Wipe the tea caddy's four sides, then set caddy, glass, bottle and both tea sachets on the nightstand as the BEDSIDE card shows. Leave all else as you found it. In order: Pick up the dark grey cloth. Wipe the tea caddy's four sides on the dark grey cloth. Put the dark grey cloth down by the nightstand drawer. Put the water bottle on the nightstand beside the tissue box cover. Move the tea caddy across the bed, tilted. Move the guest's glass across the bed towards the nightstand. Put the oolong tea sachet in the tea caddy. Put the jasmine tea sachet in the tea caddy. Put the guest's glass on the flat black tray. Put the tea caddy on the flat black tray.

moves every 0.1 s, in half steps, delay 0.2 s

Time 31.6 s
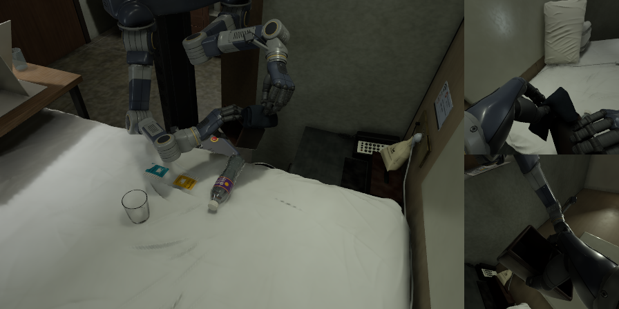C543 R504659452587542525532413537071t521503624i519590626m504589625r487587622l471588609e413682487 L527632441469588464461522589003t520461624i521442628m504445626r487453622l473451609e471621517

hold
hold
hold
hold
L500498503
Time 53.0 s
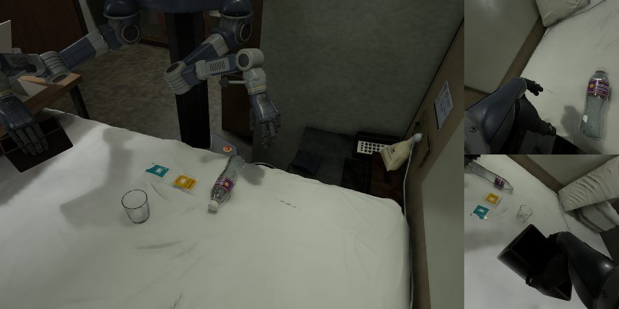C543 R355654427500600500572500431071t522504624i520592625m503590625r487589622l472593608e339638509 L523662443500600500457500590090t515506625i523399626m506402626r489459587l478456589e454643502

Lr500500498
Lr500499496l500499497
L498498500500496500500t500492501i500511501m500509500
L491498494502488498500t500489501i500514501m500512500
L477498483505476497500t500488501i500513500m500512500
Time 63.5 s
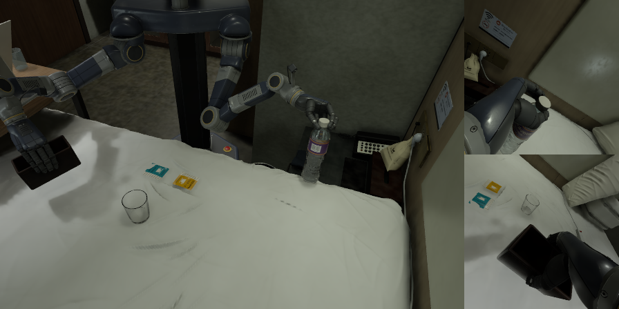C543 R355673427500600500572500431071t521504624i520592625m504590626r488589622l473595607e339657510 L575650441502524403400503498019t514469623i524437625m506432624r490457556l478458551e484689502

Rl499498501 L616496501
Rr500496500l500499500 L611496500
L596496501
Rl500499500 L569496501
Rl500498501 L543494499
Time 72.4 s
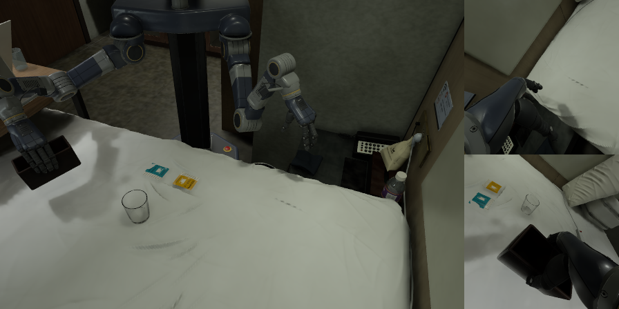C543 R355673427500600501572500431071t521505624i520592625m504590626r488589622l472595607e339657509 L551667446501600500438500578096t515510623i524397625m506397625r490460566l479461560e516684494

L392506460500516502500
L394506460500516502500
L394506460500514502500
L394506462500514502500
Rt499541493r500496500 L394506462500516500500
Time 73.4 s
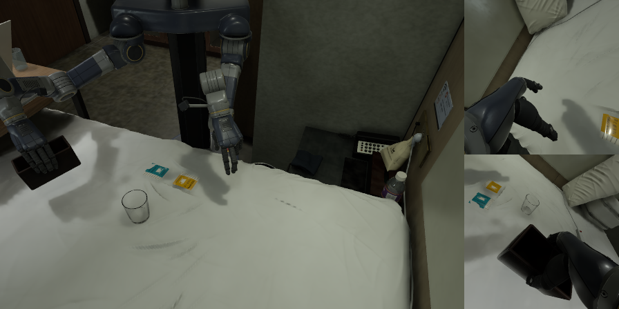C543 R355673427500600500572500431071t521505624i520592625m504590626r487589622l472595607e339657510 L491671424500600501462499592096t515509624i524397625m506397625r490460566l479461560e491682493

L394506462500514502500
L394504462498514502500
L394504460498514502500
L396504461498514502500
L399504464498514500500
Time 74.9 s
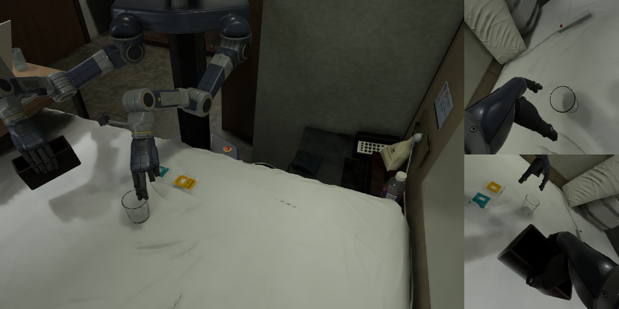C543 R355673427500600500572500431071t521505624i520592625m504590626r487589622l472595607e339657510 L435675404500600500488500599096t515509624i524397625m506397625r490460566l479461560e469660490

L467526481
L460536475
L467538481
Rt500541493m500485498 L482538490
L495538497
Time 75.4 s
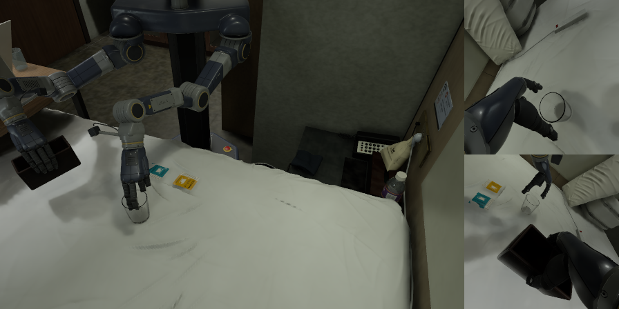C543 R355673427500600500572500431071t521505624i520592625m504590626r487589622l472595607e339657510 L427682400501600501488500599096t515509624i524397625m506397625r490460566l479461560e467654489

L500536500
L502530502
L503520503
L503508503
hold
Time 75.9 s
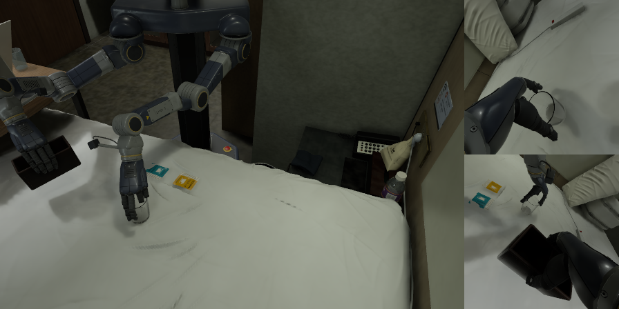C543 R355673427500600500572500431071t521505624i520592625m503590626r487589622l472595607e339657510 L426691398500600500488500599096t515509624i524397625m506397625r490460566l479461560e466654489

hold
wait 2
L503498505
hold
L503498505
hold
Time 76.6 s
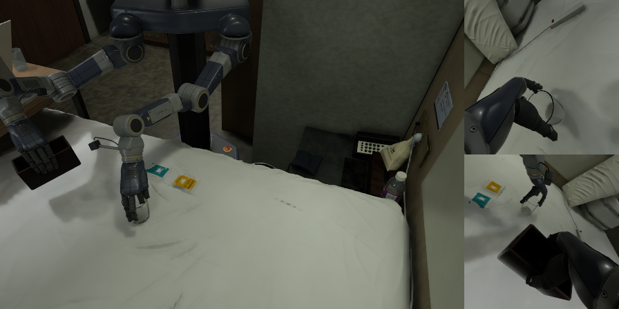C543 R355673427500600500572500431071t521505624i520592625m503590626r487589622l472595607e339657510 L426692398500600500488500599096t515509624i524397625m506397625r490460566l479461560e466655490

hold
hold
Lt500492501i500506500m500508500
Lt500487501i500511500m500512500
Lt500490501i500511500m500512500
Lt500504500i500510500m500512500
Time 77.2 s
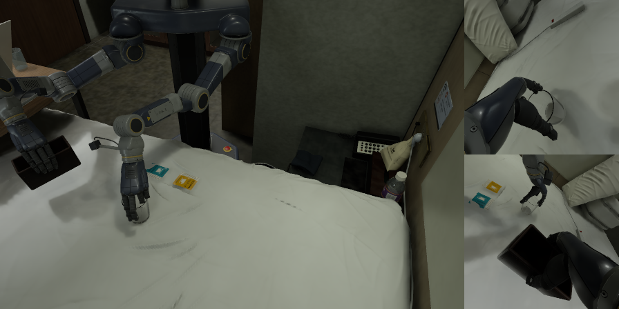C543 R355673427500600500572500431071t521505624i520592625m503590626r487589622l472595607e339657510 L426692399500600500488500599091t515507624i523402626m506401625r490460566l479461560e466656490

Lt500503500i500500501m500502500
Lt500494501i500501501m500502500r500499498l500499498
Lt500481502i500504500m500504499r500500497l501500497
Lt500478501i499510500m500509499r500500497l501499497
Lt500484500m500510499r500500497l501499497
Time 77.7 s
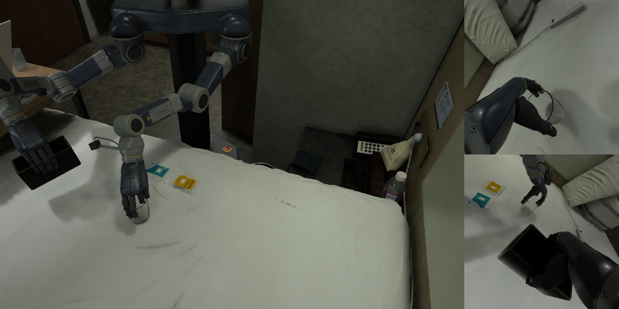C543 R355673427500600500572500431071t521505624i520592625m503590626r487589622l472595607e339657510 L426692399500600500488500599076t515501626i524409627m506410625r490460565l478461559e466656490

Li499509500m500512499r500500497
Li499510499m500513498r500500497l500500498
Lt500487499r500500497l500500498
L501490504l500500498
L501474504t501485500i500507500r500499497l500499498
L505454505
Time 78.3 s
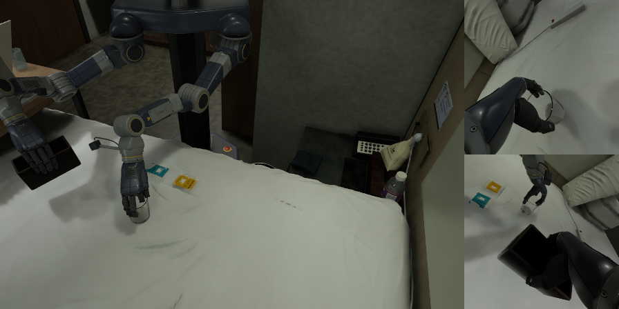C543 R355673427500600501572500431071t521505624i520592625m503590626r487589622l472595607e339657510 L426692399500600500487500599066t515495626i523414626m506413625r490460559l479460554e466656490

L513440507
L532442513t500482499i499510500m500513499r499499499l500499498
L558462525
L582486536
Rt498541493 L599496542t500481499i499508499m500512498r500498499
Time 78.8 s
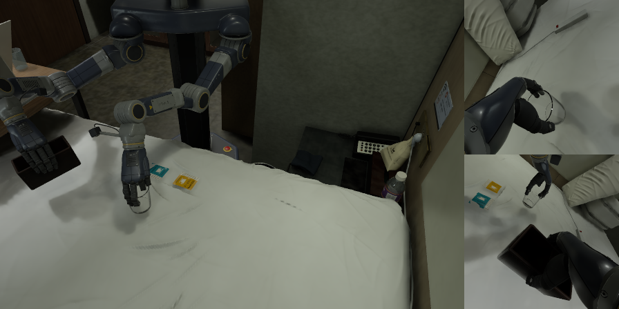C543 R355673427500600500572500431071t521505624i520592625m503590626r487589622l472595607e339657510 L430680400500600500488500599066t515495625i524415626m506413625r490459557l478458551e467655489

L609496546
L613498547
L613498547
L613500547
L611500547
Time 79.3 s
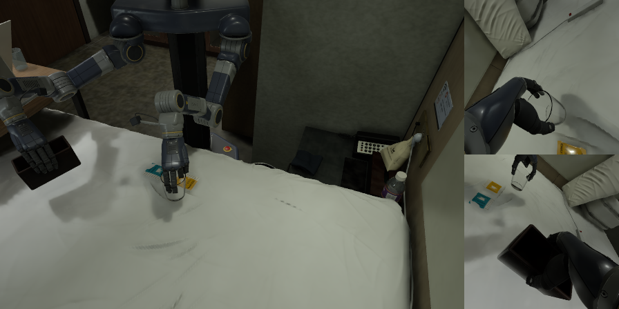C543 R355673427500600501572500431071t521505624i520592625m503590626r487589622l472595607e339657510 L458679411500600499487501599065t515495625i523416625m506414625r490457556l478458550e479676493

L601506543
L584514535
L555532522
L524546511
L507544506
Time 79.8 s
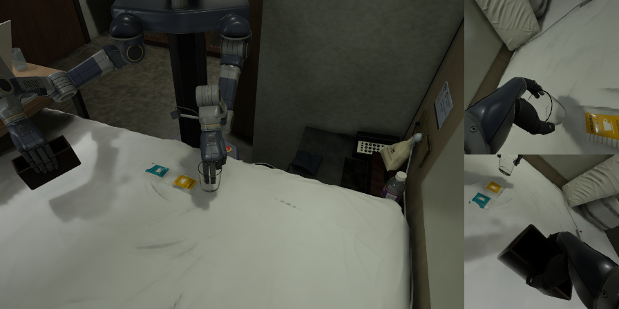C543 R355673427500600500572500431071t521505624i520592625m503590626r487589622l472595607e339657510 L484682421500600499487501599065t515495625i523416625m506414625r490457556l478458550e491687498

L503532503
L502520500
L502514500
hold
hold
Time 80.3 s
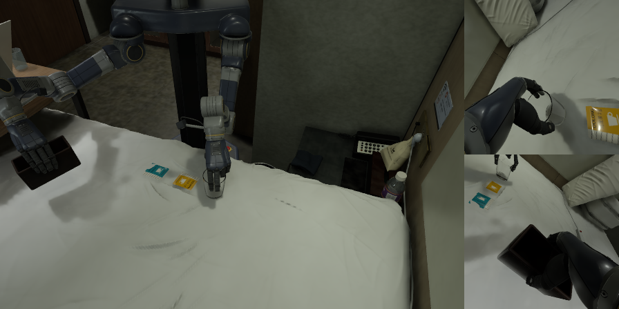C543 R355673427500600501572500431071t521505624i520592625m503590626r487589622l472595607e339657510 L485692422500600500488500599065t515495625i523416625m506414625r490457556l478458550e493693504

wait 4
L500498502
hold
hold
Lt501482499m500511498
L502500500t500491500i500504500m500505499
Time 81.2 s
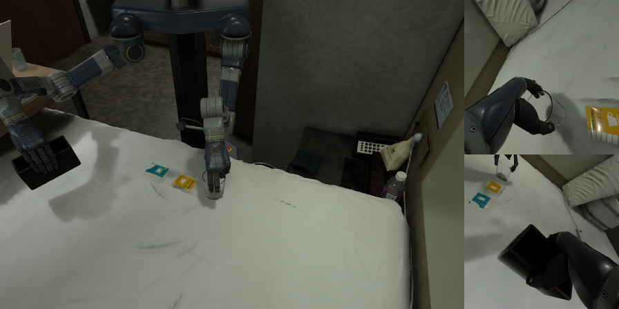C543 R355673427500600500572500431071t521505624i520592625m503590626r487589622l472595607e339657510 L485692422500600500488500599065t515496625i523416625m506414625r490457556l478458550e493693504

Lt500501500i500499500m500500501
Lt500501500i500498500m500498500
Lt500502500i500497500m500497500
Lt500503501i500496500m500496500
Lt500508500i500488500m500489500r500502502l500501502
L502498502t500510499r500503504l500501503
Lt500508498r500502507l501502506
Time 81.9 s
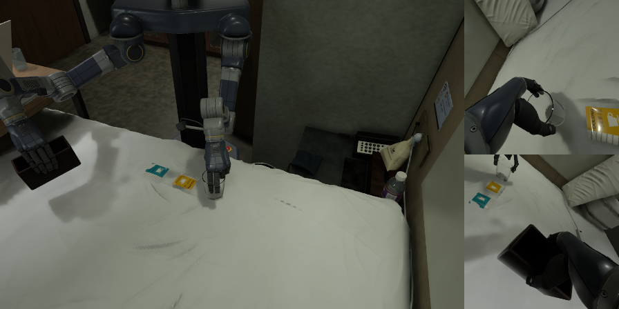C543 R355673427500600500572500431071t521505624i520592625m503590626r487589622l472595607e339657509 L485692422500600500488500599075t515501625i524411626m506410626r490457556l478458551e493693504

Lt500505498l500501503
Lt500501500r500500503
R512498503500498502500 L502492502t500497501r500500502l500500502
R528500504501496504500 L502482502t500494501r500500502
R556502504503490507500 L502468502r500500502
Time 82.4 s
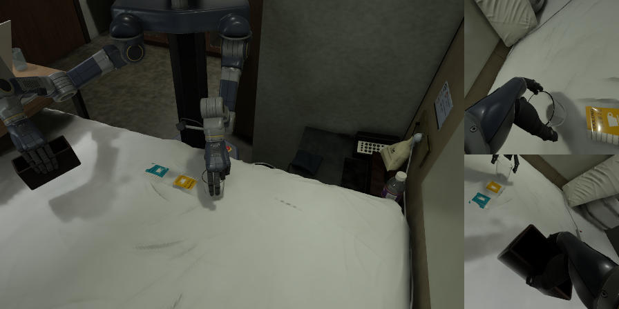C543 R355673427500600500572500431071t521505624i520592625m503590626r487589622l472595607e339657509 L485692422500600500488500599094t515511623i524402625m506402625r490459563l478460555e493693504

R583506504502486509500 L503452505500498500500r500500502l500500502
R603510504504482511500e522504472 L507444514500488502500
R615510507505480513500e529498463 L511446525497476505500
R619508508503478513500e534494458 L516452540496462507500l501501501
R619510508503478513500e538492455 L521458556495450511500
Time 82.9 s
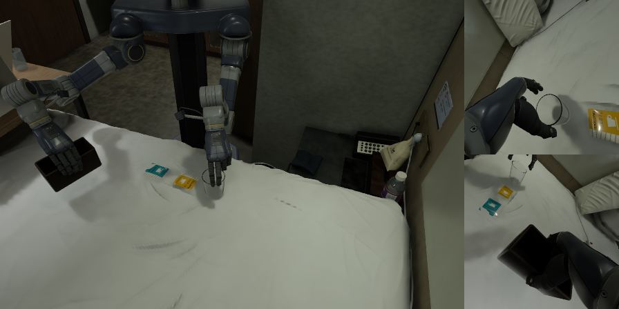C543 R375676427491600503580509441071t521505624i520592625m503590626r487589622l472595607e342659505 L486681424499600499481500598088t515505624i524402625m506401625r490459566l478460559e492689499

R617512507503480513500e546490451 L522464560495444511500
R617512507505480513500e554488448 L522468558495446511500e459496508
R617510507505480513500e561484446 L518476547496456507500e435490515
R617510507503480513500e569482447 L513486536499468506500e439490515
R615510507503480513500e572480452 L508492520500482502500e463492510
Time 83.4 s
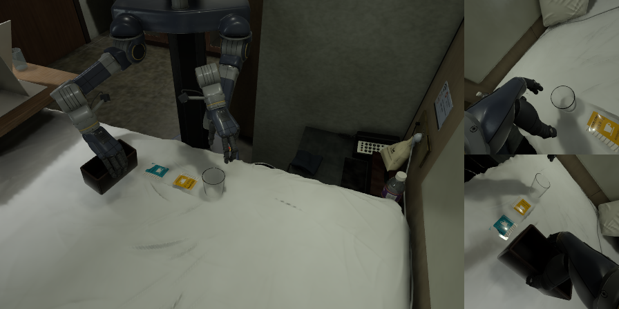C543 R406679428478597505588522458071t521505624i520592625m503590626r487589622l472595607e353656493 L491671437491599492439501579088t515505624i524402625m506401625r490459566l479461560e486688500

R607510505503480513500e575480457 L504496509
R587508505502484509500e565482467
R560506505501490506500e547490480
R532500505500494502500 L500498502500500500500
hold
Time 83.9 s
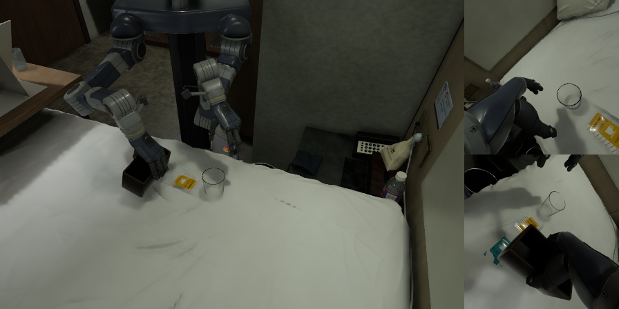C543 R433682429467594503591533474071t521505624i520592625m503590626r487589622l472595607e372651480 L492670441490599490431500572088t515505624i524402625m506401625r490459566l479461560e477686502

R502498502500500500500
hold
hold
Li500499500m500502500
Lt500502500i498497500m499517497
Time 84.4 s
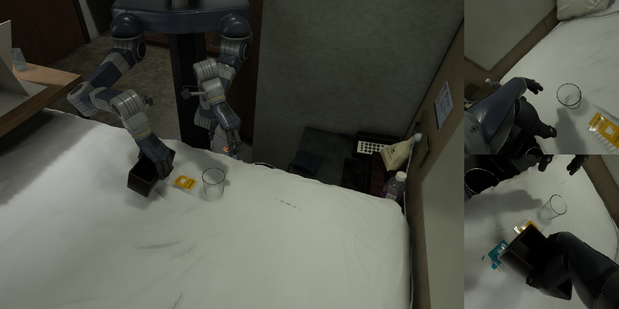C543 R436683429466594503591534476071t521505624i520592625m503590626r487589622l472595607e375651479 L492670441490599490431500572088t515505624i524402625m506401625r490459566l479461560e477686502

Lt500505499i495495499m499544480
Lt500506499i493494498m500548462
Lt500506499i494496499m501533459
hold
Lt500501500
Lm500502493
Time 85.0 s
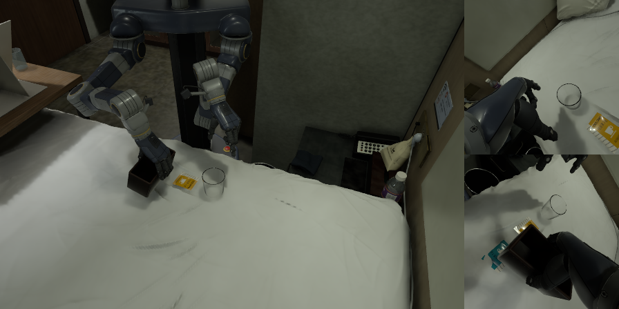C543 R436683429466594503591534476071t521505624i520592625m503590626r487589622l472595607e375651479 L492669441490599490431500572072t515511623i517395624m505453590r490459566l479461560e477686502

Lt500499500i499503501m500500494
R502514500 L500502502500498500500t500491502i499514502m500500496
R504538499498502498500 L497504503500494502500t500488501i500516501e488502508
R506552501499502496500 L493508505498490502500t500485501i500513500e476502515
R504550501 L487514505496486501500t500489500i500510500e470506524
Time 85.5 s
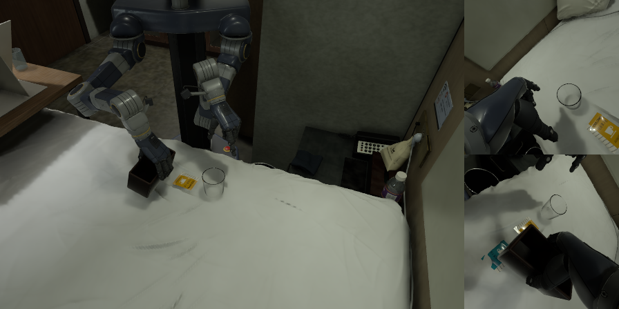C543 R436684429466594503591534476071t521505624i520592625m503590626r487589622l472595607e375651479 L492670441490599490430500572067t515510624i515400625m506456574r490459566l479461560e477686502

R504536499497500495500 L484518507495482503500t500489500i500512500e469508530
R506522499496500491500 L482520506495480503500t500488500i500512500e468506532
R513512499495500487500 L482520508495478503500t500489500i500504500e468506532
R519510496494500482500 L482522508495478503500t500500499i500502500e470506532
R524510493494500482500 L482522506495480503500t500491499i501513498m500500498r500500499l500500499e470504532
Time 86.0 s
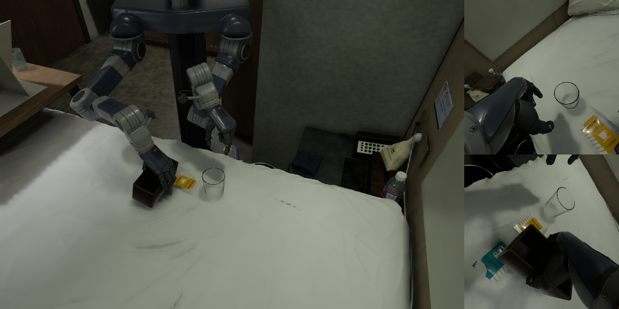C543 R437695428471596502592529474071t521505624i520592625m503590625r487589622l472595607e374659482 L489674442489598485421501561036t515490625i515422625m506456574r490459566l479461560e470688509

R526510491495500485500t499546490i501477499m501484498r499495500 L483522504495480503500t500498500i500502500m501500500r500501500l500499500e470500532
R528508494497500487500t500547490i501476499 L483520504495480503500t500499500i500501500m500500501l500500501e471498530
R528508494495500487500 L484520507495480503500t500500501i500494501m500500501l500500501e474498527
R528508494496500491500t499545491i501478499 L489516506496484501500t500499500i500498500e479496522
R528506494499500496500t499543491m501485498 L493510505498488502500r500499500e482494517
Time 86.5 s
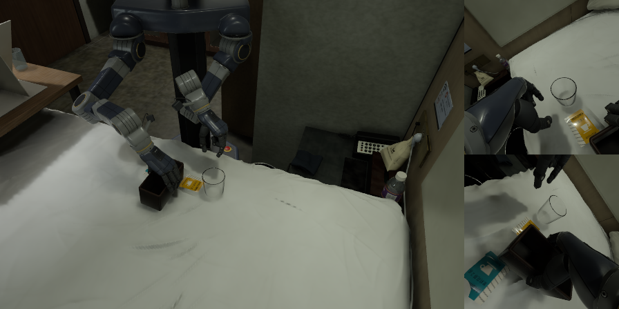C543 R443696426485599496595513473071t521505624i520592625m503590625r487589622l472595607e374664484 L483680443490597479410500544025t515482624i515427625m507456574r490460566l479461559e462688518

R528506492t499542492i501479499r500496500 L495504503e490494508
R530506492t499541493i501480500 Le496498501
R530504492t499540494m500486499 L502500500
R530504492t499539494i500481500
R528504492
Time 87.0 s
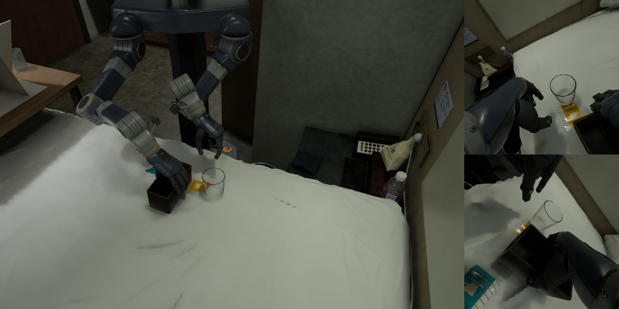C543 R451697423491599494596507473071t521504624i520591625m504590625r487589622l472595607e378664483 L481682444491597476407500536025t515481624i515425625m506456574r490460566l478461560e458687522

R528504494
R526502493t498540493r501496500
R524500493
R519494496
R515488499
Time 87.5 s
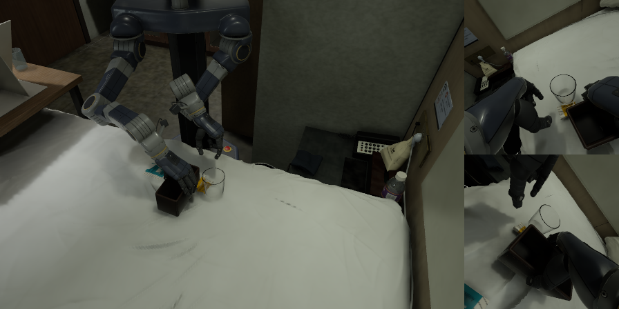C543 R457697421490599494596508473071t521505624i520592625m503590626r487589622l472595607e384662480 L481682444491597476407500536025t515481624i515425625m506456574r490460566l478461560e458687522

R510482500
R506480499t499541493i501479500m501485498
R504486499
hold
hold
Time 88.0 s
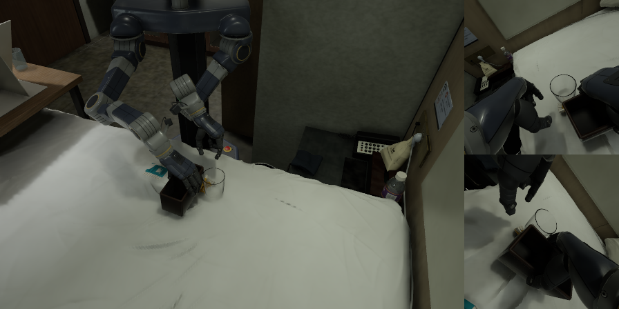C543 R461694419490599495596508473071t520505624i520592625m503591626r487589622l472595607e387660478 L481683444491597476407500536025t515481624i515425625m506456574r490460566l478461560e458687522

Rt500542492i500478499m500484498
hold
L500504500
L497518493
L495536485
L493552476
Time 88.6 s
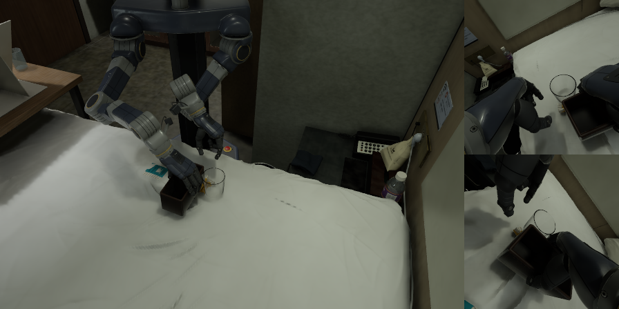C543 R461694419490599495596508473071t521505624i520592625m503591626r487589622l472595607e387660478 L481683443491597476407500536025t515481624i515425625m506456574r490460566l478461560e458688522

L491558474
Rt499541493i500479500m501485498 L494548480
L496536489
L497530493
L497528495
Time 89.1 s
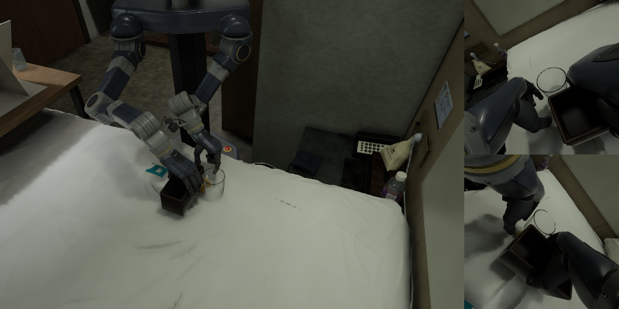C543 R461694419490599495596508473071t521505624i520592625m503591626r487589622l472595607e387660478 L479696437491597477407500536025t515481624i515425625m506456574r490460566l478461560e461691524

Rt500542492 L497522495
L498516498
L500508500i500499500
hold
hold
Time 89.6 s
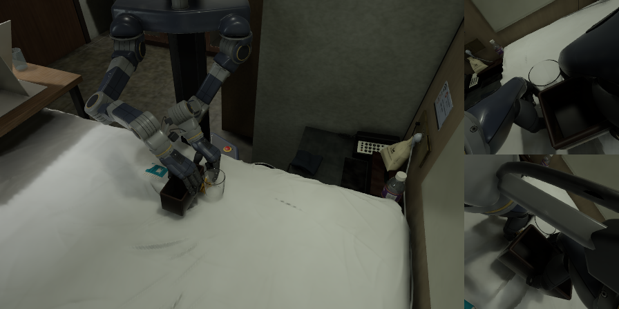C543 R461694419490599495596508473071t521505624i520592625m504591626r487589622l472595607e387660478 L479703436491597476407500536025t515481624i515425625m506456574r490460566l478461560e463694526

Lt500495500i500504500
hold
Li500505500
Lt500496500i500505500
Li500505500
Lt500496500i500505500
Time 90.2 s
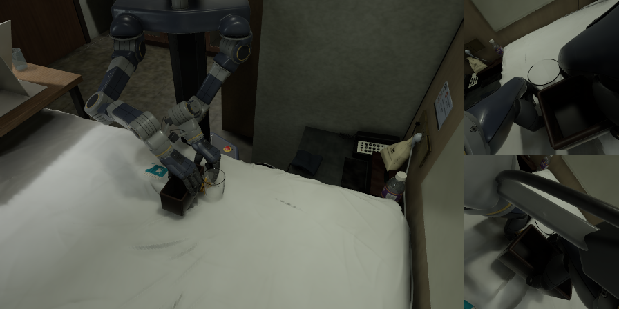C543 R461694419490599495596508473071t521505624i520592625m504591626r487589622l472595607e387660478 L479703436491597476407500536019t515477624i515428625m506457574r490460566l478461560e463694526

Lt500496500i500505500
Lt500496500i500505500
Lt500496500i500505500
Lt500496500i500505500
Lt500496500i501505500
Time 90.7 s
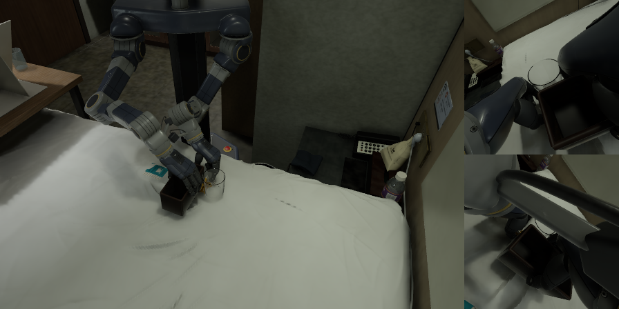C543 R461694419490599495596508473071t521505624i520592625m504591626r487589622l472595607e387660478 L479703436491597476407500536011t515472624i515436625m506457574r490460566l478461560e463694526

Lt500496500i501505500
Lt500496500i501505500
Lt500496500i500505500
Lt500496500i500506500
Lt500495500i501506499
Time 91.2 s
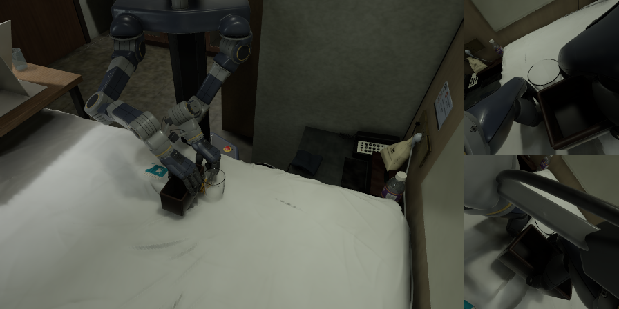C543 R461694419490599495596508473071t521505624i520592625m504591626r487589622l472595607e387660478 L479703436491597476407500536001t515466624i516443626m506457574r490460566l478461560e463694526

Lt500495500i501507499
Lt500493499i501507498
Lt501488496i502512496r500500499l500500499
Lt503472488i505527487m500500497r500500497l501500497
Lt505461480i508536479
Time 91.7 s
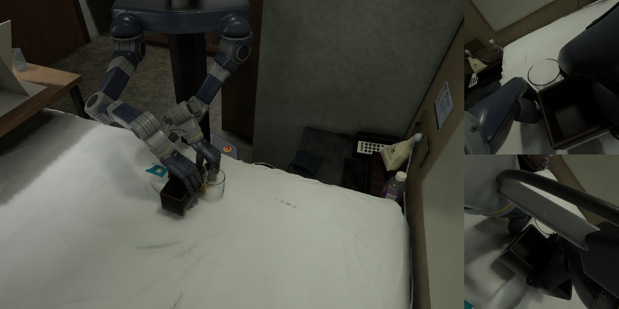C543 R461694419490599495596508473071t521505624i520592625m504591626r487589622l472595607e387660478 L479703436491597476407500536000t515465626i516447626m506457574r490460566l478461560e463694526

Lt503465484i506532483m500500497r500500497l501499497
Lt503473489i505525488m500500497r500500497l501500497
Lt502477491i504521491m500500497r500500497l501500498
R499496504 Lm500500497r500500497l500500498
R492496507 L501492504m500500497r500500497l500500498
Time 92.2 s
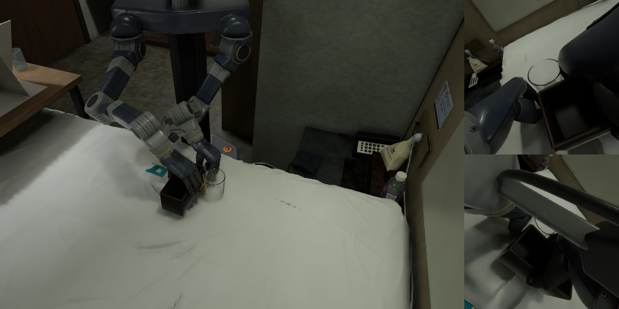C543 R461694419490599495596508473071t521505624i520592625m504591626r487589622l472595607e387660478 L479703436491597476407500536000t515464625i516448626m506456570r490460562l479460556e463694526

R484498509 L503482507m500500497l500500498
R475500511 L502472509m500500497r500499497l500499498
R471500512498500498500e469508510 L503464513t502476491m500500497
R464502513497500495500 L506450518t502475491i504523490m500499498l500499499
R464504515497500493500 L509440523t502474490m500499498r499499499l500499499
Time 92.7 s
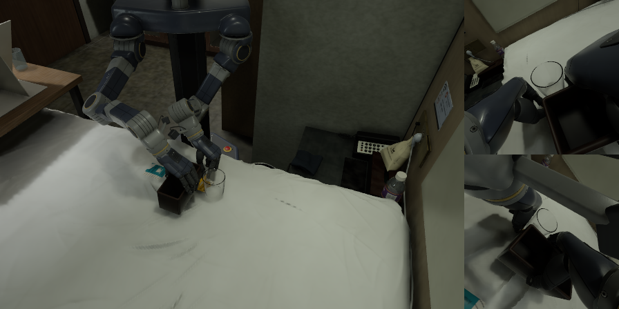C543 R458694421490599494596508473071t521505624i520592625m504591626r487589622l472595607e384661479 L479700437491597476407500536000t515464625i516448626m506456566r490460558l479460553e463693525

R466506515497500493500 L511436525500502500500i504524489e480478487
R468506514497500493500 L511432525500510500500t502473489i504525488r499498499l500499499
R479508510499500496500 L509430524500528500500t502472489i504526488
R492508507 L511430523500542500500t502471488i504526487
R500508502 L510440519500542500500i505527487e481472486
